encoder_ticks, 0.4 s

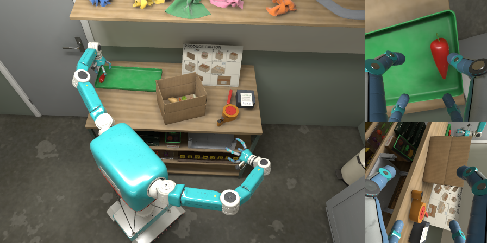R joints 81 77 -84 70 -8 80 128, 520 -319 166, -1 93 -37, 69 28 67, 110, tips 0 -62 123, 62 0 123, 0 62 123, -62 0 124. L joints 106 104 -122 53 -61 86 127, 321 759 113, 2 -4 -100, -96 27 -3, 80, tips 0 47 123, 47 0 123, 0 -47 123, -46 0 123. Torso joints 361. Base. Camera -206 -681 1642, 36 40 -84, 74 -67 0
2969,2927,1096,2839,1959,2958,3510,110,0,-62,123,62,0,123,0,62,123,-62,0,124,3257,3234,658,2652,1354,3022,3489,80,0,47,123,47,0,123,0,-47,123,-46,0,123,361,0,0,2048

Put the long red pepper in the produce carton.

2969,2927,1096,2839,1959,2958,3510,111,0,-62,123,62,0,123,0,62,123,-62,0,124,3217,3217,643,2607,1369,2998,3565,81,0,47,124,47,0,123,0,-47,123,-46,0,123,361,0,0,2048
